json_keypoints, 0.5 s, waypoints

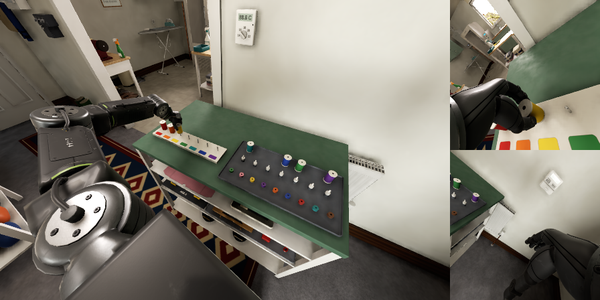R 375 -426 283, 0 0 -100, 100 0 0, 81, tips 13 -10 103, 18 89 104, 3 90 105, -11 90 102, -24 88 86. L 468 637 78, 0 0 -100, -86 -52 0, 23, tips 13 -21 104, 19 -58 105, 5 -56 105, -8 -36 47, -18 -35 43. Base. Head 38 46. Camera 115 50 559, 55 43 -72, 61 -79 0
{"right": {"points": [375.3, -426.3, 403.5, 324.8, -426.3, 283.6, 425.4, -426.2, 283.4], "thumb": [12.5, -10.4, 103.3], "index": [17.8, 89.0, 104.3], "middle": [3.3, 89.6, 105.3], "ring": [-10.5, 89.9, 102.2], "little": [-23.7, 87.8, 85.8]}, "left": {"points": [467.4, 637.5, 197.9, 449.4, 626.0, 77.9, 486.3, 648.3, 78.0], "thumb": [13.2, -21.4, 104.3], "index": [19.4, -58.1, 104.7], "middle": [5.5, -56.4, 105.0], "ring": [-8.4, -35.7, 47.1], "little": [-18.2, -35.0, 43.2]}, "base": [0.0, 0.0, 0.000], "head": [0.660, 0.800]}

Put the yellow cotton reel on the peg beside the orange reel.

{"right": {"points": [375.3, -426.2, 403.5, 324.8, -426.1, 283.6, 425.4, -426.1, 283.4]}, "left": {"points": [467.6, 637.2, 173.4, 456.0, 629.6, 53.4, 480.4, 644.3, 53.4], "thumb": [14.7, -38.5, 99.3], "index": [18.2, -49.0, 102.2], "middle": [5.2, -48.5, 102.1], "ring": [-8.5, -35.9, 47.0], "little": [-17.8, -34.3, 43.8]}, "base": [0.0, 0.1, 0.000], "head": [0.658, 0.800]}
